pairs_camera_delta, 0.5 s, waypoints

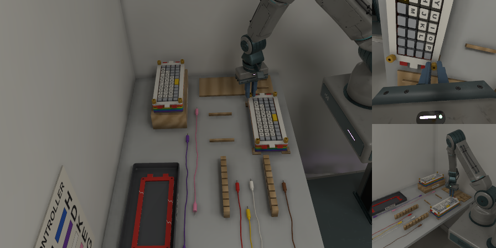R 246 -116 1460, 7 73 68, -96 23 -15, 13. Base. Camera 980, -7 -73 -68

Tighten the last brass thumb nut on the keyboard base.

position x=+1 y=-1 z=+1 rotation rx=+4.9 ry=+45.1 rz=+42.6 grip=-13 | base forward=+0 left=+0 turn_left=+0.0
